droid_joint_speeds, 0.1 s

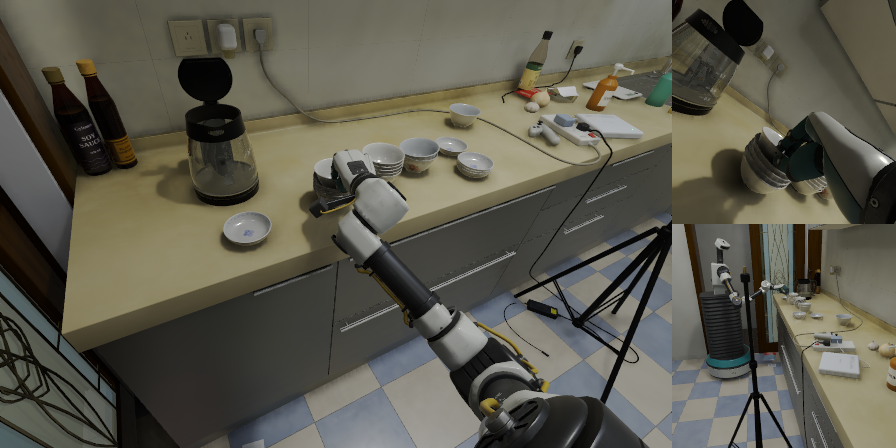R joints 16 38 107 -5 -49 40, 582 -462 969, 58 -27 -77, 72 -26 64, 0, tips 16 38 124, 22 52 126, 4 50 123, -13 52 122, -28 49 109. Torso joints 277. Base. Head -38 37. Camera 105 -58 1384, 57 -49 -66, -61 -79 5

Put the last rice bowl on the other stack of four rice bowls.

[0.00, 0.00, 0.00, 0.00, 0.00, 0.00, 0.96, 0.001, -0.022, 0.001, 0.000, 0.027, 0.001, -0.001, 0.024, 0.001, -0.001, 0.024, 0.000, -0.005, 0.021, 0.000, 0.000, 0.000, 0.000, 0.00, 0.00, 0.00]
